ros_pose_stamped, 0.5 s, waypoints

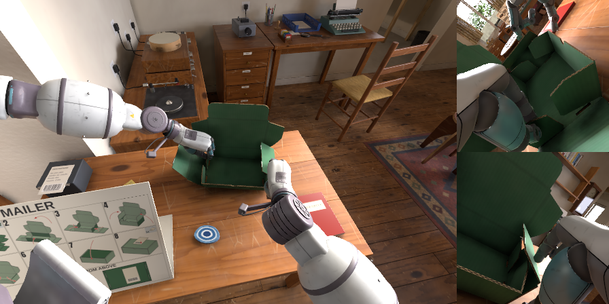R 594 91 859, 42 13 -90, 86 25 44, 50, tips 21 10 153, 21 106 155, 9 54 93. L 596 357 836, 33 -4 -94, -38 91 -17, 0, tips 21 -50 152, 26 -67 155, 9 -56 78. Base. Head 29 49. Camera 185 37 1437, 58 32 -75, 48 -88 0
right_pose: {position: {x: 0.5942, y: 0.0906, z: 0.8593}, orientation: {x: 0.585, y: 0.780, z: 0.181, w: 0.132}}
right_gripper: {position: 0.0498}
right_thumb: {thumb_x: 0.0214, thumb_y: 0.0101, thumb_z: 0.1532}
right_index: {index_x: 0.0213, index_y: 0.1061, index_z: 0.1549}
right_middle: {middle_x: 0.0087, middle_y: 0.0545, middle_z: 0.0930}
left_pose: {position: {x: 0.5963, y: 0.3573, z: 0.8359}, orientation: {x: -0.205, y: 0.964, z: -0.054, w: 0.158}}
left_gripper: {position: 0.0000}
left_thumb: {thumb_x: 0.0208, thumb_y: -0.0504, thumb_z: 0.1521}
left_index: {index_x: 0.0257, index_y: -0.0668, index_z: 0.1549}
left_middle: {middle_x: 0.0085, middle_y: -0.0562, middle_z: 0.0783}
base: {forward: 0.0000, left: 0.0000, turn_left: 0.000}
head: {pan: 0.498, tilt: 0.846}

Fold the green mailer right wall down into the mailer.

right_pose: {position: {x: 0.5839, y: 0.1165, z: 0.8624}, orientation: {x: 0.635, y: 0.739, z: 0.171, w: 0.145}}
right_gripper: {position: 0.0499}
right_index: {index_x: 0.0214, index_y: 0.1058, index_z: 0.1540}
right_middle: {middle_x: 0.0088, middle_y: 0.0548, middle_z: 0.0928}
left_pose: {position: {x: 0.5953, y: 0.3565, z: 0.8310}, orientation: {x: -0.204, y: 0.966, z: -0.053, w: 0.153}}
left_thumb: {thumb_x: 0.0286, thumb_y: -0.0744, thumb_z: 0.1421}
left_index: {index_x: 0.0303, index_y: -0.0400, index_z: 0.1423}
left_middle: {middle_x: 0.0085, middle_y: -0.0562, middle_z: 0.0782}
base: {forward: -0.0001, left: -0.0001, turn_left: 0.000}
head: {pan: 0.496, tilt: 0.844}
